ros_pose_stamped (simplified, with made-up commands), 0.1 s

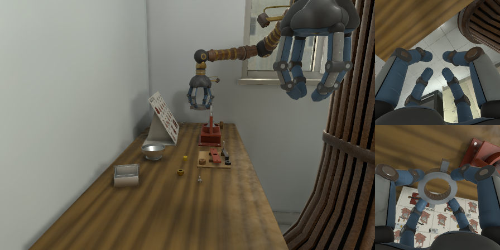R 494 -587 177, 0 -1 -100, 60 80 0, 76, tips 0 -48 178, 48 0 178, 0 47 178, -47 0 178. L 413 415 368, 0 0 -100, 0 -100 0, 36, tips 0 28 179, 27 0 179, 0 -27 179, -27 0 179. Base. Camera 703 892 420, -9 -97 -24, -100 9 0
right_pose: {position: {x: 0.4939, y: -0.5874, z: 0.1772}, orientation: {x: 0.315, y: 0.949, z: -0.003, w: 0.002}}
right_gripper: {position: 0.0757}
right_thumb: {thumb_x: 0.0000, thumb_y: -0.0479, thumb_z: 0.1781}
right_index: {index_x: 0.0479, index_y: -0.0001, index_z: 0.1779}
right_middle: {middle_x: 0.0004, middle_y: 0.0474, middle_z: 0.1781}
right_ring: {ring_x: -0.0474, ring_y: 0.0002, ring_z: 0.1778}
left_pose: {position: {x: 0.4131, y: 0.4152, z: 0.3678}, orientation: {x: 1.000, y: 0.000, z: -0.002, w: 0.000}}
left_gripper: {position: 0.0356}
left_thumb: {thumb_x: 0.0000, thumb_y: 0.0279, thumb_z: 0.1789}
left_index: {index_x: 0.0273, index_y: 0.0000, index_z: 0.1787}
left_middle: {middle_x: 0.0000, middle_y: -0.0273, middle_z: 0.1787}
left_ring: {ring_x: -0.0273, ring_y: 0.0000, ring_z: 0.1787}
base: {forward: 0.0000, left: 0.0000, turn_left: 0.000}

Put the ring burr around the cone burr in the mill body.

right_pose: {position: {x: 0.4858, y: -0.5452, z: 0.2107}, orientation: {x: 0.319, y: 0.948, z: -0.001, w: -0.001}}
right_gripper: {position: 0.0610}
right_thumb: {thumb_x: 0.0000, thumb_y: -0.0339, thumb_z: 0.1730}
right_index: {index_x: 0.0290, index_y: -0.0008, index_z: 0.1710}
right_middle: {middle_x: 0.0003, middle_y: 0.0275, middle_z: 0.1708}
right_ring: {ring_x: -0.0287, ring_y: 0.0003, ring_z: 0.1709}
left_pose: {position: {x: 0.4133, y: 0.4155, z: 0.3677}, orientation: {x: 1.000, y: 0.000, z: -0.001, w: 0.001}}
left_gripper: {position: 0.0353}
left_thumb: {thumb_x: 0.0000, thumb_y: 0.0273, thumb_z: 0.1793}
left_index: {index_x: 0.0273, index_y: 0.0000, index_z: 0.1793}
left_middle: {middle_x: 0.0000, middle_y: -0.0273, middle_z: 0.1793}
left_ring: {ring_x: -0.0273, ring_y: 0.0000, ring_z: 0.1793}
base: {forward: 0.0001, left: 0.0000, turn_left: 0.000}
